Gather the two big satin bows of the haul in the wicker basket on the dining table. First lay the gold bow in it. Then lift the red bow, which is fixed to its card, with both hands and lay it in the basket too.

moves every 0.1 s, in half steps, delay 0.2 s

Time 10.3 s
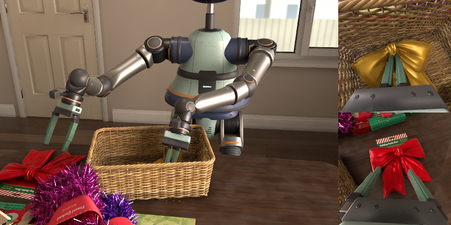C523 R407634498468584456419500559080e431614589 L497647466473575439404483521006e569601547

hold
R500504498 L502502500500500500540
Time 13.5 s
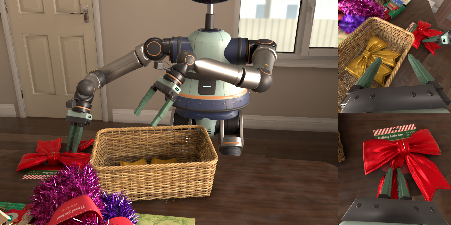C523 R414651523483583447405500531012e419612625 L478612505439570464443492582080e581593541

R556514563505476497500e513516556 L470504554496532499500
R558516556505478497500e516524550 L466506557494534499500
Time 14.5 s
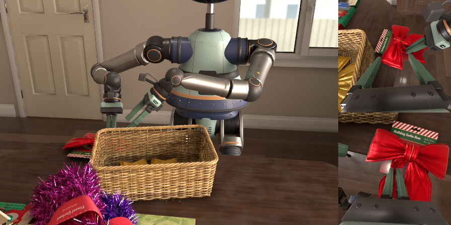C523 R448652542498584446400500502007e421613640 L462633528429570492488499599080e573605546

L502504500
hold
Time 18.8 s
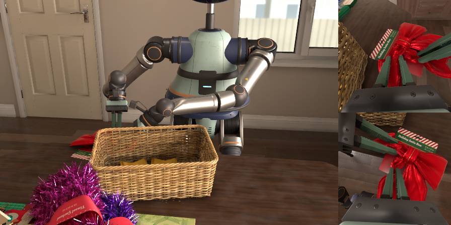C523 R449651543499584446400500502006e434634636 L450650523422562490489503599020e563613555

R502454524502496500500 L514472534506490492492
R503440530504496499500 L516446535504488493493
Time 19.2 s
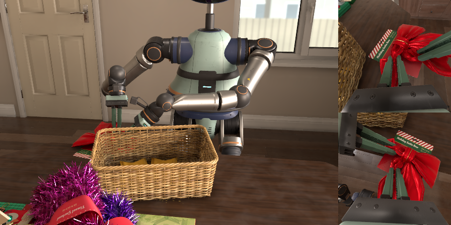C523 R450641548501584446400500499007e431631636 L453644529426565486482500598009e567611551

R505418513504502501500e437404484 L515412513501494496500
R506416509504504501500e445398474 L514410509501494496500
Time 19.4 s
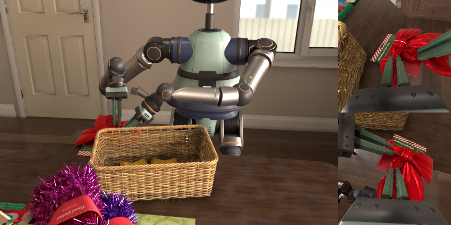C523 R450635550501585447400501499007e426625634 L454637531427566485479500598007e568607549

R507416503504504499500e457402473 L515412505501494496500
R508418498e465392481 L516412500501492496500
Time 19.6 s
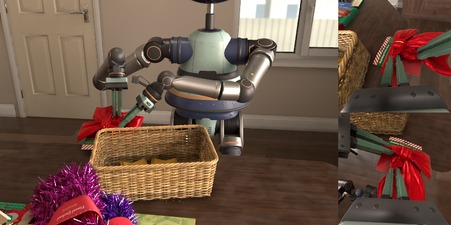C523 R451623551500585448400500500007e419613631 L456625533428568482476500597007e568601547

R508428492502500500500 L515422494501490498500
R508438490502500500500 L515432492501490498500
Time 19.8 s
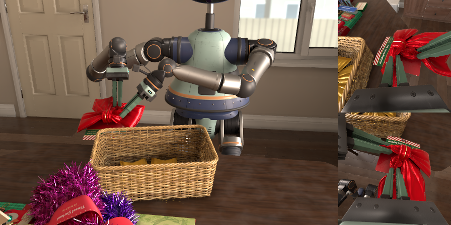C523 R452616551499586449400500501007e415601629 L457617533430569481475500597007e568596546

R504444489e504348542 L516440490501492498500
R504450489e517376531 L514448491501492498500
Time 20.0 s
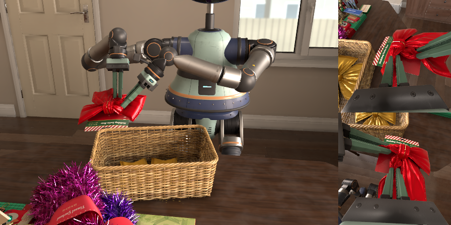C523 R453608550499586449400500501007e413584631 L459609532431569479471500596007e567591546

R507462488 L512460491500492498500
R504480491 L505478495
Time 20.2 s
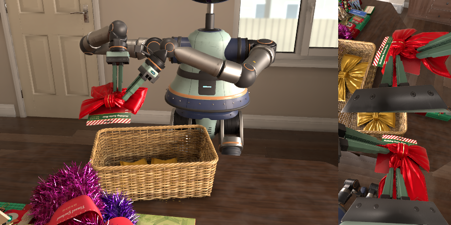C523 R453601549499586450400500501007e415569635 L461601531433570477467499594007e567587546

R501494496500498500500
hold
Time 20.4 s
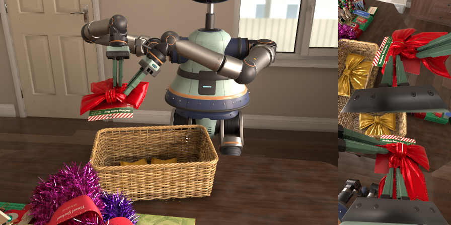C523 R454598548499586450400500501007e416564636 L462598531433570475465500594007e567585546

R500502500
hold
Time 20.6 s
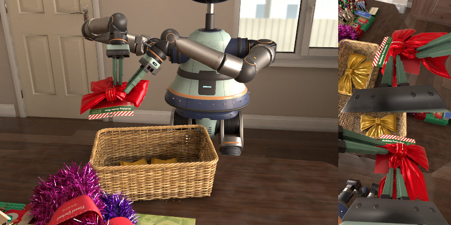C523 R454598548500587450400500500007e417564636 L462598531433571475465500594007e567585546

hold
hold
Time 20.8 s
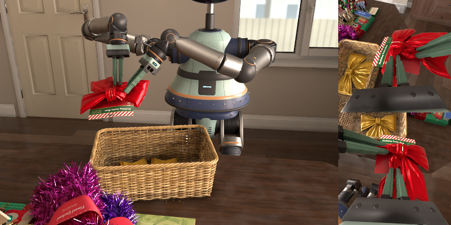C523 R454598548500586450400500500007e416564636 L462598531433570475465500594007e567585546

hold
hold
hold
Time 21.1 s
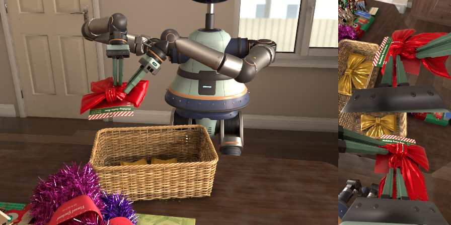C523 R454598548500586450400500500007e416564636 L462598531433570475465500594007e567585546

L502500500
hold
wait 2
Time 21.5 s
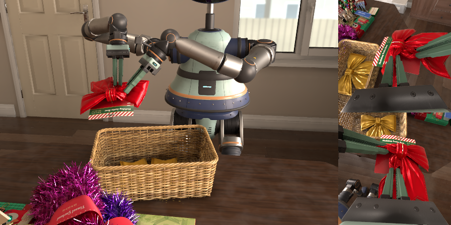C523 R454598548500586450400500500007e416564636 L462598531433570475465500594007e567585546

hold
hold
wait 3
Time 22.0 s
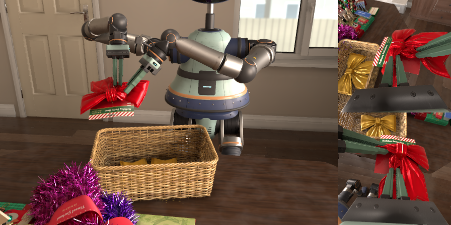C523 R454598548500586450400500500007e416564636 L462598531433570475465500594007e567585546

hold
hold
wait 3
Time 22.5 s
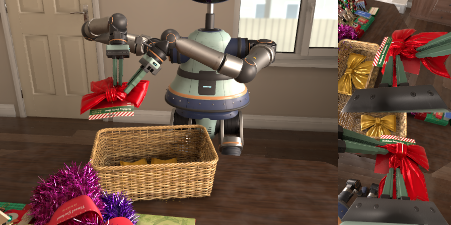C523 R454598548500586450400500500007e416564636 L462598531433570475465500594007e567585546

hold
hold
hold
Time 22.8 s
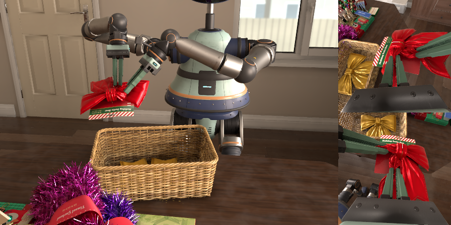C523 R454598548500586450400500500007e416564636 L462598531433570475465500594007e567585546

hold
hold
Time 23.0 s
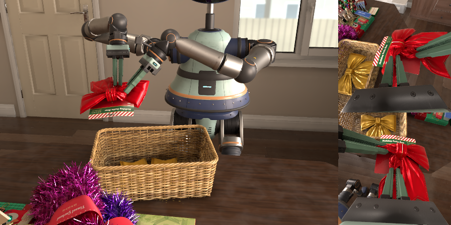C523 R454598548500586450400500500007e416564636 L462598531433570475465500594007e567585546

hold
hold
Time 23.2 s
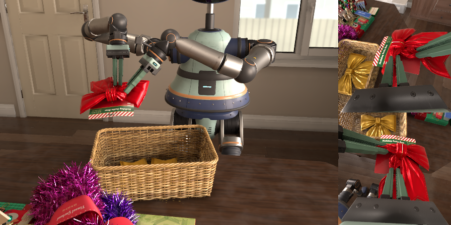C523 R454598548500586450400500500007e416564636 L462598531433570475465500594007e567585546

hold
hold
